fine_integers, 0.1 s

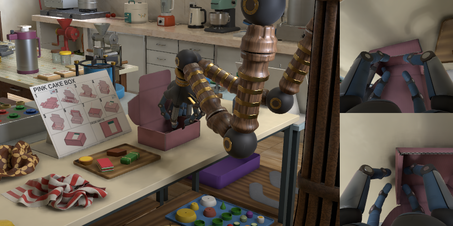R 664 -116 47, 6 8 -99, 68 73 10, 53, tips 0 -34 178, 41 0 178, 0 39 178, -33 0 178. L 579 38 122, 33 -20 -92, -41 85 -33, 60, tips 0 39 179, 40 0 179, 0 -40 178, -39 0 179. Base. Camera -674 1507 734, 63 -72 -29, -75 -66 0
66358,-11583,4745,11428,28926,1563,5309,0,-3383,17771,4114,-3,17754,28,3886,17767,-3323,-10,17766,57919,3774,12230,-6746,27567,-4039,5981,0,3948,17886,3988,-18,17869,4,-3993,17844,-3888,-13,17902,0,0,0

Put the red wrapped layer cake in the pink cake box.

66312,-11557,4752,11425,28924,1560,6050,0,-3936,17873,4373,0,17845,29,4094,17868,-3836,-13,17876,60328,7744,12788,-9777,27943,-4312,5979,0,3964,17890,3957,-18,17872,4,-3967,17848,-3937,-26,17917,-7,0,5
